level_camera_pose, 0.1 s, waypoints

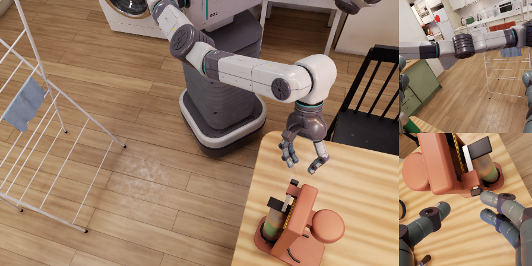R 187 747 316, 0 87 -48, -72 34 61, 33, tips 0 -26 146, 12 24 147, -12 24 147. L 297 576 808, -96 7 -29, -24 40 89, 126, tips 0 75 145, 12 -74 147, -12 -74 147. Camera 1174, -8 87 49, 100 9 0
R547687329500587452428534561033t500500500i500500500m500500500 L574644452404507471476540589126t500500500i500500500m500500500

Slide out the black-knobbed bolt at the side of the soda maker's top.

R547700327500587451428534561033
